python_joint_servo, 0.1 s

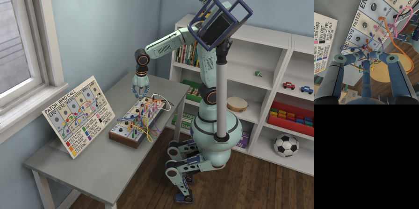R joints -18 -2 108 -4 62 -143, 377 118 953, 1 0 -100, -96 29 -1, 18, tips 0 -17 147, 15 9 146, -15 8 147. Torso joints 122. Base. Camera 186 1343 1787, 6 -81 -58, -99 -12 7
arm.servo_j([-0.321, -0.029, 1.876, -0.073, 1.087, -2.504])
arm.gripper.move(0.018)
arm.move_thumb(0.000, -0.017, 0.147)
arm.move_index(0.015, 0.009, 0.146)
arm.move_middle(-0.015, 0.008, 0.147)
torso.move(0.122)
base.move(0.000, 0.000, 0.000)

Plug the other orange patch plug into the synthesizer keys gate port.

arm.servo_j([-0.323, -0.035, 1.856, -0.072, 1.117, -2.505])
